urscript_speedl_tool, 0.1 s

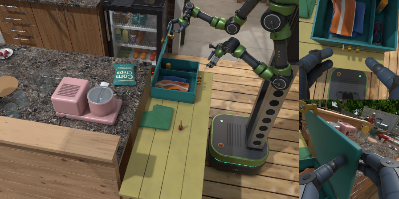R 138 1111 1767, -79 11 -60, -59 -38 71, 10, tips 0 -14 145, 12 13 146, -12 13 147. L 386 1212 1526, -46 88 9, 16 -2 99, 56, tips 0 37 146, 12 -36 147, -12 -36 147. Base. Camera 1472, 0 72 70, 100 1 0

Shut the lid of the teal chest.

speedl(in_tool([0.001, -0.090, -0.068, -0.03, -0.06, -0.57]), a=5) # right
rq_move(255) # right
set_thumb([0.000, 0.000, 0.000]) # right
set_index([0.000, 0.000, 0.000]) # right
set_middle([0.000, 0.000, 0.000]) # right
speedl(in_tool([0.000, 0.000, 0.000, 0.00, 0.00, 0.00]), a=5) # left
rq_move(142) # left
set_thumb([0.000, 0.000, 0.000]) # left
set_index([0.000, 0.000, 0.000]) # left
set_middle([0.000, 0.000, 0.000]) # left
set_base([0.000, 0.000, 0.00])
